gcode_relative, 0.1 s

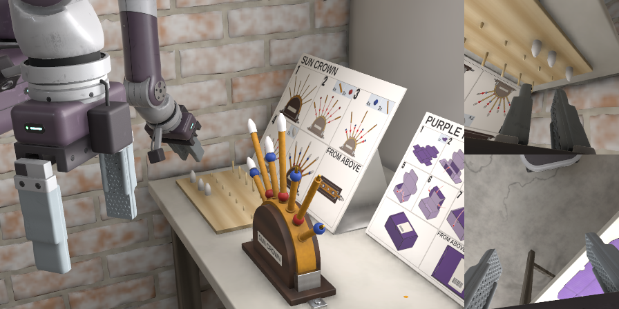R 333 -104 1074, 0 0 -100, 0 100 0, 94. L 72 607 875, 5 64 -77, -100 8 0, 24. Base. Camera 653 -516 1317, -37 86 -34, 92 38 -5

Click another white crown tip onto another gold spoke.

T2 G91 G1 X-11.6 Y14.7 Z-11.8 A0.2 B0.1 C1.9 S24.0
